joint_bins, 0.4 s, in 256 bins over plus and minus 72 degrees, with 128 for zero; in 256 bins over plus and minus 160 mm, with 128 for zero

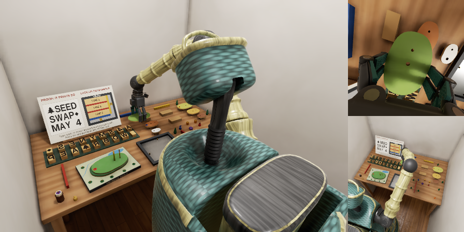R joints 137 13 20 92 -30 -52 -63, 812 -165 89, 0 0 -100, -100 1 0, 93. Torso joints 516. Base. Camera -219 348 740, 69 -54 -49, -59 -80 5

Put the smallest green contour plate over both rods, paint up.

138 119 134 144 132 134 139 182 128 128 128 128
